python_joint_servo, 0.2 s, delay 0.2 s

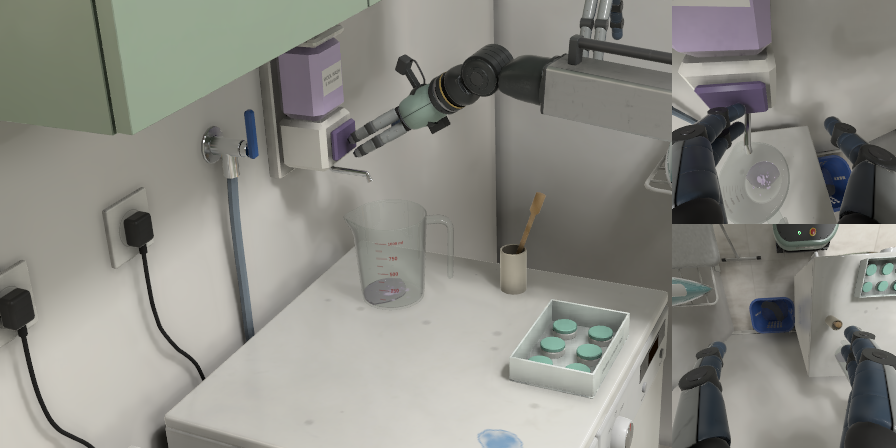R joints 1 115 198 0 -115 -91, 609 -182 361, 0 0 -100, 0 100 0, 126, tips 0 -75 146, 12 74 147, -12 74 147. L joints -7 94 236 6 -37 84, 899 51 259, 83 -16 -54, -19 -98 1, 88, tips 0 54 146, 12 -50 147, -12 -52 146. Torso joints 686. Camera 122 1531 871, 46 -78 -42, -88 -48 -7
right.servo_j([0.021, 2.003, 0.198, 0.000, -2.003, -1.592])
right.gripper.move(0.126)
right.move_thumb(0.000, -0.075, 0.146)
right.move_index(0.012, 0.074, 0.147)
right.move_middle(-0.012, 0.074, 0.147)
left.servo_j([-0.122, 1.639, 0.236, 0.096, -0.645, 1.464])
left.gripper.move(0.088)
left.move_thumb(0.000, 0.054, 0.146)
left.move_index(0.012, -0.050, 0.147)
left.move_middle(-0.012, -0.052, 0.146)
torso.move(0.686)

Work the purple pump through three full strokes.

left.servo_j([-0.115, 1.642, 0.223, 0.142, -0.646, 1.402])
left.gripper.move(0.096)
left.move_index(0.012, -0.066, 0.146)
